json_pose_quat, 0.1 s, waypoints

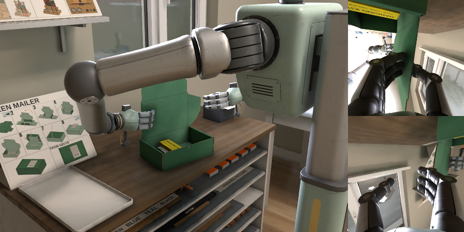R 496 -266 941, 82 54 -18, -55 84 1, 52, tips 0 -36 145, 23 34 146, 0 34 147, -23 34 146. L 548 56 938, 3 -98 -18, 100 3 -1, 4, tips 0 10 143, 23 -8 144, 0 -11 146, -23 -13 145. Base. Camera -335 924 1382, 62 -71 -34, -76 -65 -1
{"right": {"position": [0.496, -0.266, 0.941], "rotation": [0.612, -0.217, 0.737, 0.186], "gripper": 0.052, "thumb": [0.000, -0.036, 0.145], "index": [0.023, 0.034, 0.146], "middle": [0.000, 0.034, 0.147], "ring": [-0.023, 0.034, 0.146]}, "left": {"position": [0.548, 0.056, 0.938], "rotation": [0.457, 0.532, 0.554, -0.449], "gripper": 0.004, "thumb": [0.000, 0.010, 0.143], "index": [0.023, -0.008, 0.144], "middle": [0.000, -0.011, 0.146], "ring": [-0.023, -0.013, 0.145]}, "base": [0.000, 0.000, 0.000]}

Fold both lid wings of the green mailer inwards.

{"right": {"position": [0.498, -0.251, 0.942], "rotation": [0.612, -0.222, 0.735, 0.189], "index": [0.023, 0.035, 0.146], "middle": [0.000, 0.035, 0.147], "ring": [-0.023, 0.035, 0.146]}, "left": {"position": [0.547, 0.056, 0.938], "rotation": [0.460, 0.529, 0.557, -0.445], "gripper": 0.000, "thumb": [0.000, -0.008, 0.134], "index": [0.023, 0.007, 0.136], "middle": [0.000, 0.002, 0.140], "ring": [-0.023, -0.006, 0.142]}}
